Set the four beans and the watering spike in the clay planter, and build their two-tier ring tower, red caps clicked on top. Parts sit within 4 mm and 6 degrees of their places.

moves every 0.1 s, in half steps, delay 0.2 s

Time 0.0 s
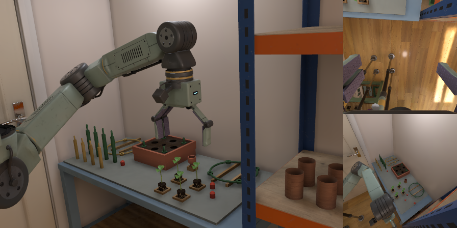C514 R500564437500600500577500436120e430532487

hold
B504501502
B515503508
B529507515
B543511522
B553513527
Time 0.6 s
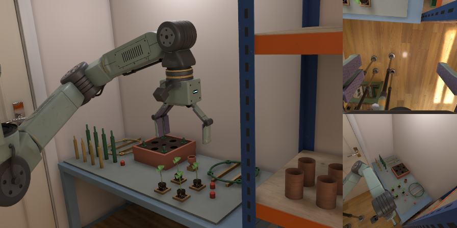C514 R501563445500600501578500438120e430532494

B558514530
B559515531
B555514529
B548512525
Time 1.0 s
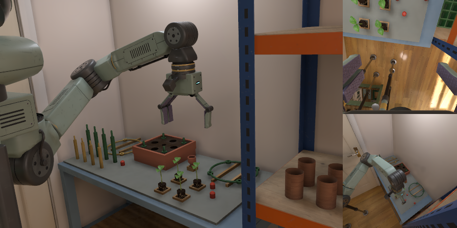C514 R505564479500600500583500444120e430532521

B536509519
B522506512
hold
hold
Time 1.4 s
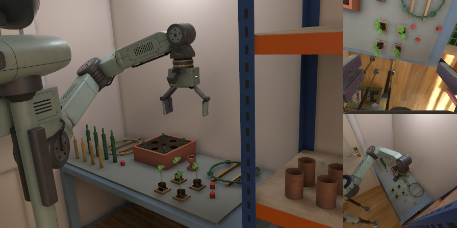C514 R505564503500600500586500449120e428532540

hold
hold
hold
hold
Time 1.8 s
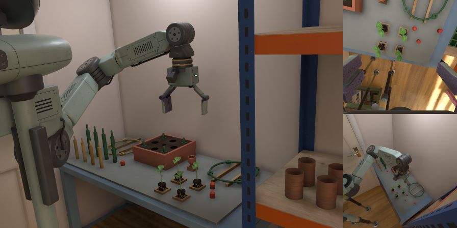C514 R505564502500600500586500449120e428532540

hold
R500508506500494500460
R502516514500486500460
R504530526500474500460
R504544536500464500460
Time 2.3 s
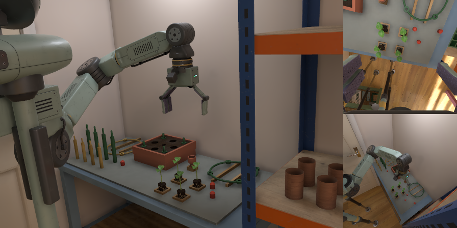C514 R505565503500600500588500452118e427532540

R506562547500452500460
R506572556500442500460
R507578560500436500460
R507578563500434500465
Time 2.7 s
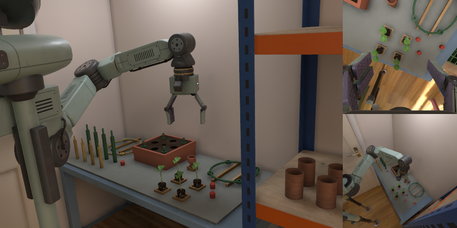C514 R506575511500600500598500479085e423536543

R508580564500432500500
R508580564500432500500
R508578562502434499500
R507574560502438499500
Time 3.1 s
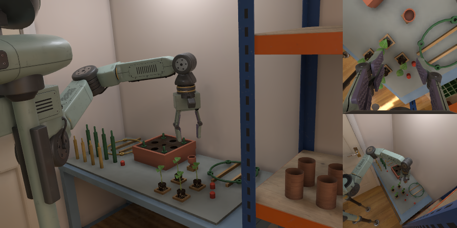C514 R507592525499600500596501528049e420541545

R506564553502446499500
R505552543502456499500
R503536529500470500500
R502522517500480500500
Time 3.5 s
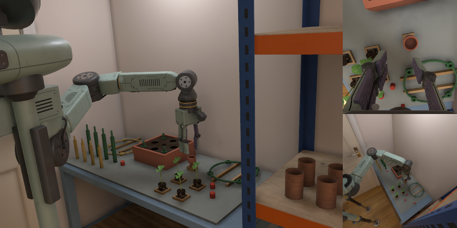C514 R509607537500600500576500565046e419546547

R501510507
hold
hold
hold
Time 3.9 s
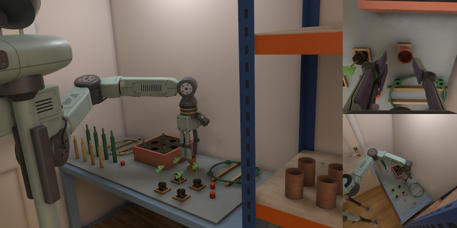C514 R509611540500600500567500574046e419547547

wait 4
R500504503
R498512507
R498522513
R498530513
R499532511
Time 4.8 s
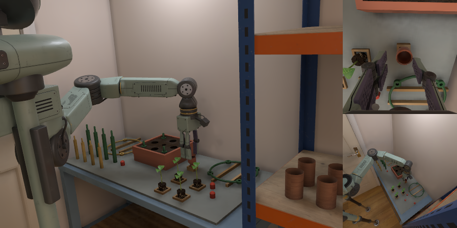C514 R509613541500600500568500574046e419548548

R498530510
R500520506
R500512503500498500482
R500506500
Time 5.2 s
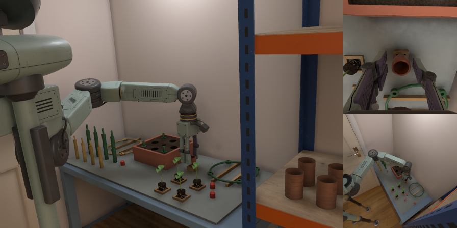C514 R508618543500600500568500574046e418551548

hold
hold
R500500500
hold
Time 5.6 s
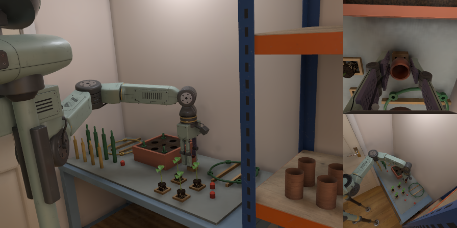C514 R508620543500600500567500574030e418552549

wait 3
R500490500
R500478500
R498458501
R497442505
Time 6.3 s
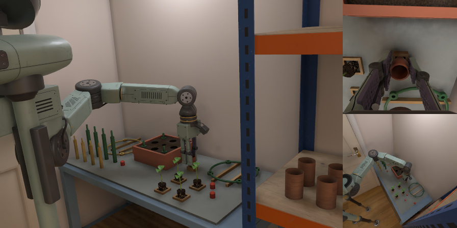C514 R508618543500600500567500574030e418551548

R492432512500494500500
R484430521500486500500
R472440535500478500500
R464456547500474500500
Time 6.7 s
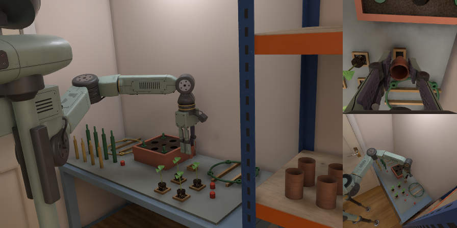C514 R507605546500600500563500577030e416544547

R456474556500468500500
R451486563500464500500
R447498567500462500500
R448504566500462500500
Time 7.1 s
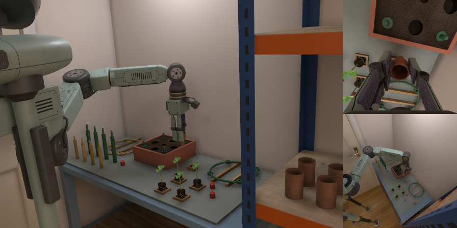C514 R498598557500600500544500590030e408541547

R450514567501462502500
R453518562501464502500
R459520554500470500500
R464518544500474500500
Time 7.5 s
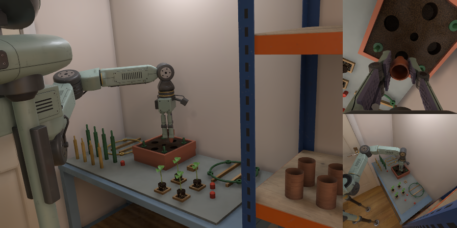C514 R487600570500600500519500598030e400541547

R476514531500482500500
R486510520501488502500
hold
hold
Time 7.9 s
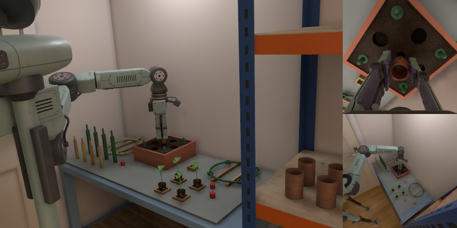C514 R481603577500600500504500600030e396543547

R500500500
hold
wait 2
R500508497499500498500
R500518494
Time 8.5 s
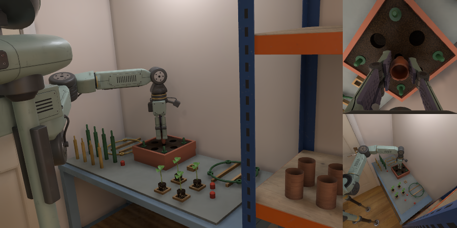C514 R481604578500600500504500600030e396543547

R500528497
R499530498
R499526498
R500518500
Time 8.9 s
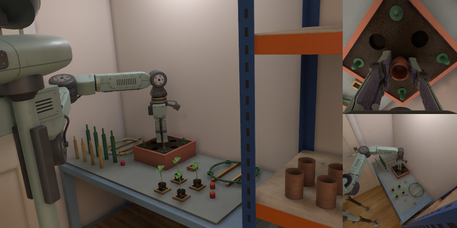C514 R481609577500600500504500600030e396545548

hold
R500502500
hold
hold
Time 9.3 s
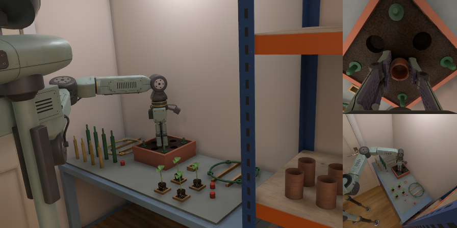C514 R481611577500600500504500600030e396546548

R500502500500500500510
hold
hold
hold
R500492500
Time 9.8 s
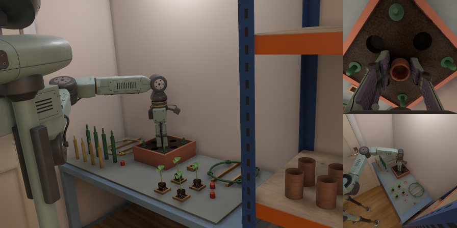C514 R481611577500600500504500600040e396547548

R500482500
R500466500
R500448497500498500500
R502436487500492500503
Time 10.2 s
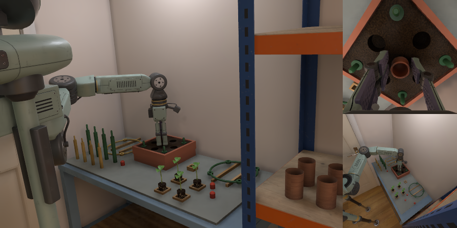C514 R481608577500600500504500600040e396545547

R508434472500482500503
R514448451500468500500e501476492
R517470430500454500500e500490497
R519494415500444500500e502494499
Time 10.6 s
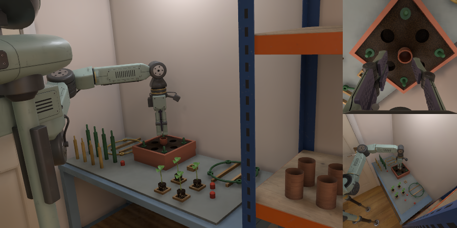C514 R482596573501600500495500600043e396539546

R523510401498436501500e507506502
R525518394498432501500e513504502
R527522390500428500500e522508505
R527520390500428500500e528508505
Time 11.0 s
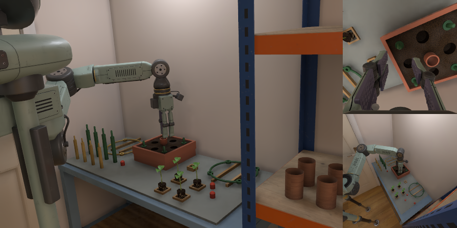C514 R487596552500600500449500586043e397538545

R525520394497430500500e532506504
R524520403497434500500e539514506
R521520416500442500500e538512504
R515516437500456500500
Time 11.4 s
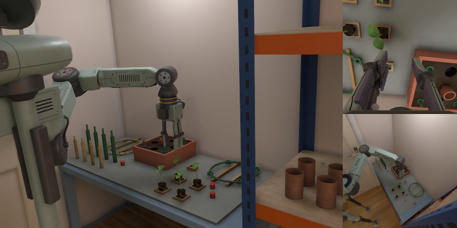C514 R492599532500600501417500556043e402539546

R509512461497472500500
R505508478497484500500
R502504490
hold
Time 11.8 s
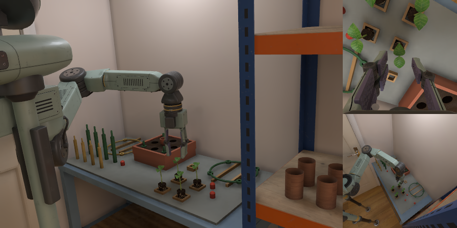C514 R495603520500600500405500531043e408540546

hold
hold
R500508500
R500518500
R500534500
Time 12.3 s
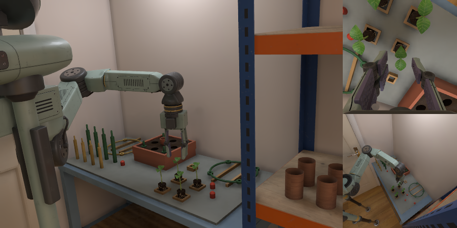C514 R495603519500600500404500530043e409540546

R501548502
R501556502
R500560500
R500550500
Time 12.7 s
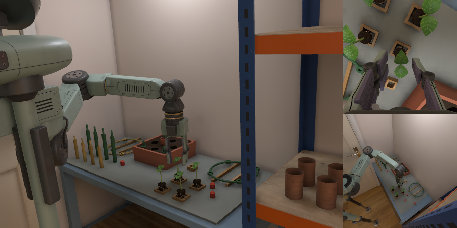C514 R495613520500600500404500530043e409544547

R500540500
R500524500
R500512500500500500479
R500504500
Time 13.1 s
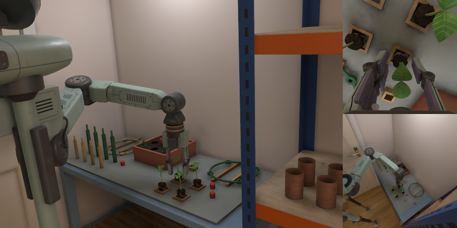C514 R495621520500600500405500530043e410548548

R500502500
R500502500
hold
hold
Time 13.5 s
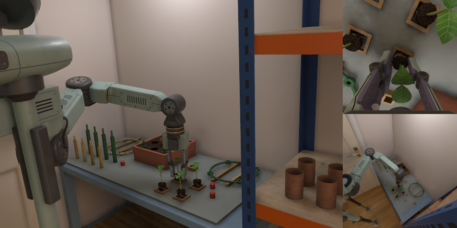C514 R495622520500600500405500530026e410548549

hold
R500490500
R498478501
R500458506502504499500
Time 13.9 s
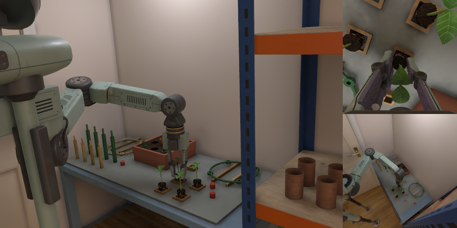C514 R495622520500600500405500530024e410548549

R499446511500510500500
R500438524500520500500
R499444538500532500500
R497456555500546500500
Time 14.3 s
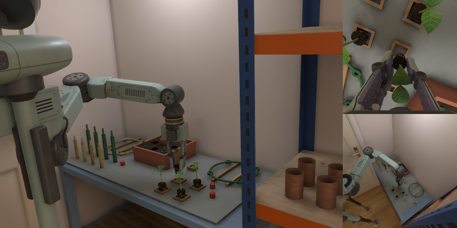C514 R495611522500600500407500537023e408543547

R498470568500558500500e484518506
R499480575500566500500
R498484581500570500500
R497486579500570500500
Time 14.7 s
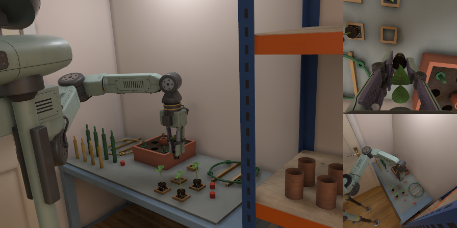C514 R495603536500600500429501570023e405546548

R495488580503570500500
R497488582502572499500
R498490581502570499500
R495490580500570500500
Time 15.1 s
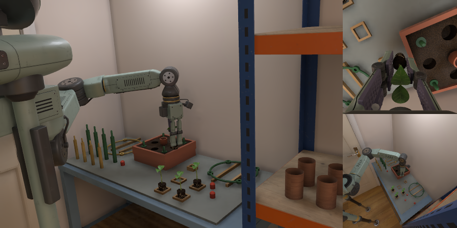C514 R494601553500600500471501596023e404549549

R497490582503572500500
R497490579502572499500
R498492581502572499500
R499504575502566499500
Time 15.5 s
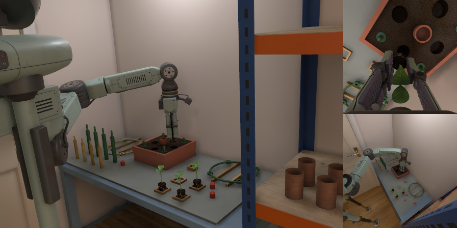C514 R493598570500600499522501597023e406552550

R498514568503560500500
R497524552503548500500
R498528541502536499500
R500530524500522500500
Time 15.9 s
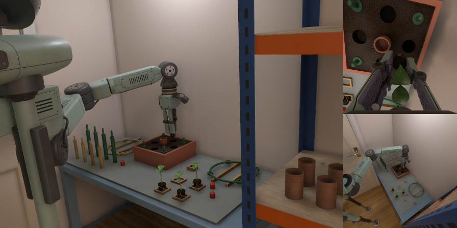C514 R492600583500600499557500582023e409554550

R499524511501510502500
R500514503
hold
hold
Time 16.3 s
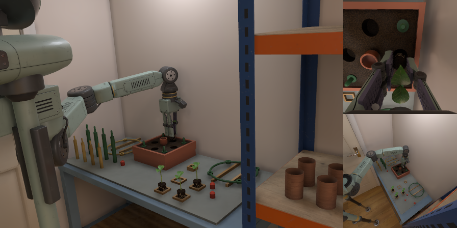C514 R492605587500600500568500573023e411557550

hold
R501504502
R501508502
R500518500500502500500
R500524500
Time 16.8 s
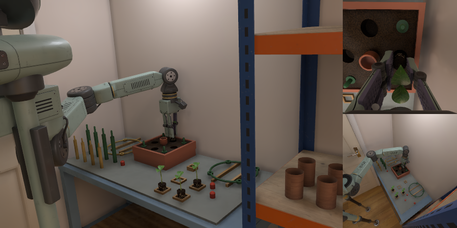C514 R492606587500600500568500573023e411557550

R500524500
R500516500
R500508500
R500502500
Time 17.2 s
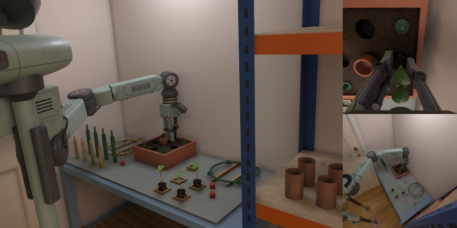C514 R492611587500600500569500572023e410559551

hold
hold
R500500500500500500508
hold
R500500500
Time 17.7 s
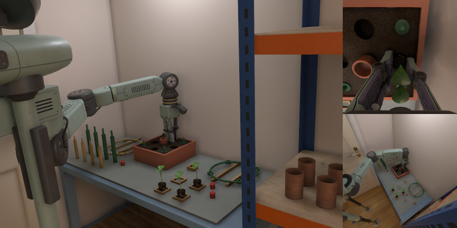C514 R492611587500600500569500572023e410560551

hold
R500494500
R500484500
R500468497500498500500
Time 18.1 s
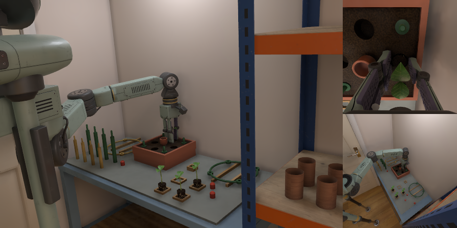C514 R492611587500600500569500572031e410559551

R500450497
R499432496500496500511
R499416493500494500500
R497416481500488500500
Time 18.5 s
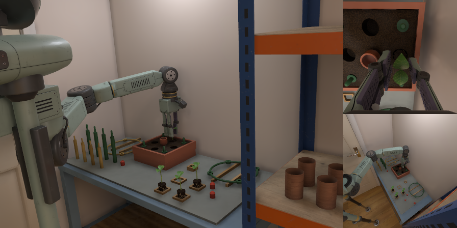C514 R492601587500600500568500574032e411554550

R494432468500478500500
R492458451500466500500
R490484433500454500500
R489502417500444500500
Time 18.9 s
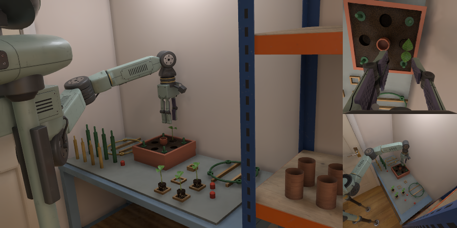C514 R491587580500600500556500583042e409547548

R488514410497436500500e460500500
R487522405497432500500e466502500
R486524404498432501500
R486524401498432501500
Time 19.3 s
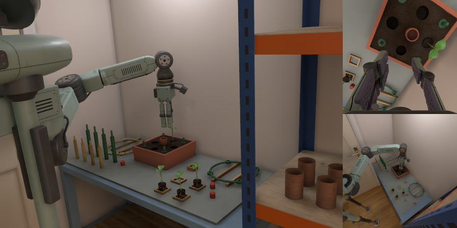C514 R489589562501600501515499599042e401546548

R486524404497432500500
R486524404497432500500
R487522405497434500500
R488522403498432501500
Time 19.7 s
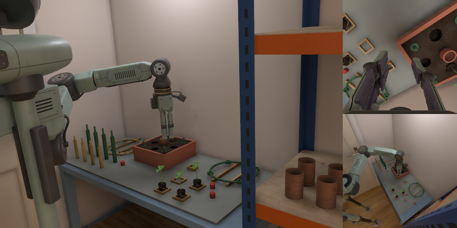C514 R486594542500600501467499594042e396543547

R486524404500432500500e499480493
R486524407500434500500e505506503
R487522405497434500500e514506504
R488520413497438500500e517492498
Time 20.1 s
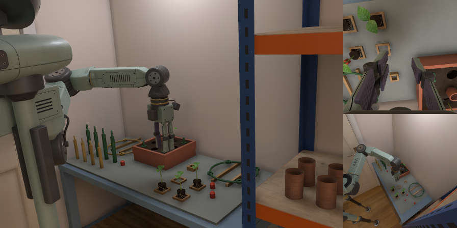C514 R483599522500600502427499568042e396539546

R491516428498450501500e521502503
R493512446498462501500e521518509
R497508466499474498500e515516505
R497504481499484498500e506502500
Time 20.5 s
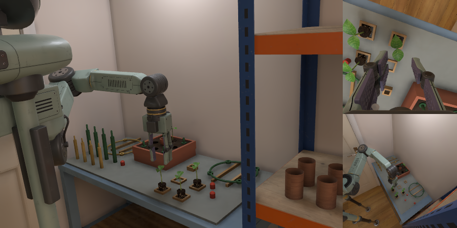C514 R481602506500600501407500537042e400540546

R498502491
hold
hold
hold
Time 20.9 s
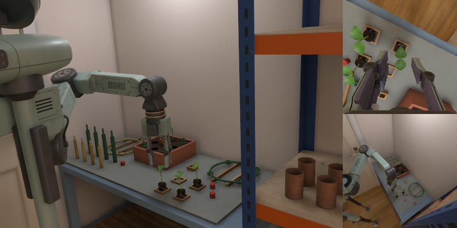C514 R481603504500600500405500530042e401540546

R500508500
R501518502
R501534502
R501548502
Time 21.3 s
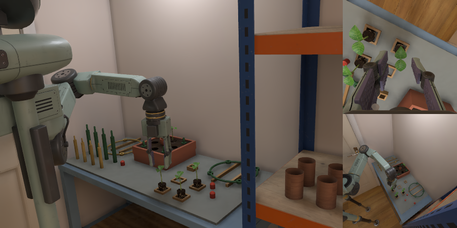C514 R481604504500600500405500530042e401540547

R500556500
R500560500
R500550500
R501538502
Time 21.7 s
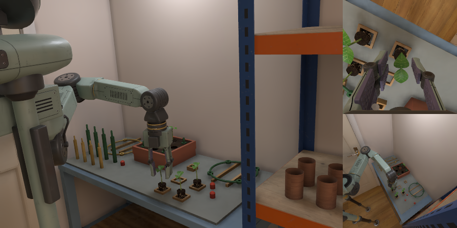C514 R481616504500600500405500530042e402545548

R500524503
R500512500500500500480
R500506500
hold
